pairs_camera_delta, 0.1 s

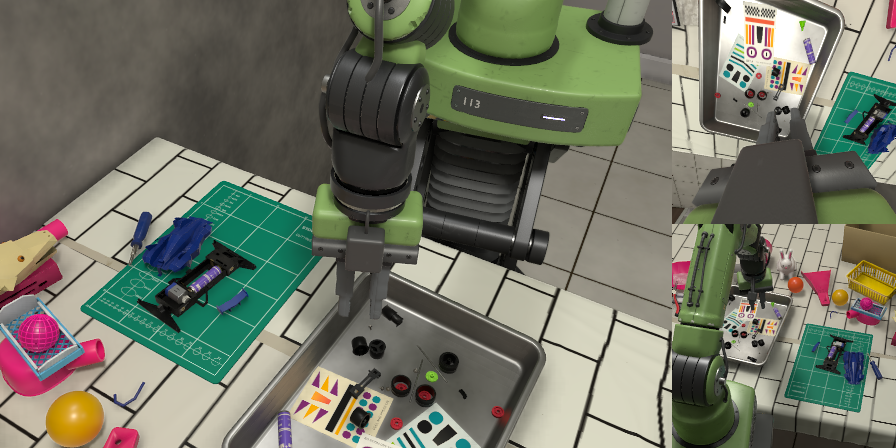R 25 76 629, -4 79 62, -100 -9 5, 20. Camera 630, 1 -73 -69

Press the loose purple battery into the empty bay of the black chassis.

position x=-34 y=+42 z=+2 rotation rx=-2.4 ry=-4.3 rz=-2.0
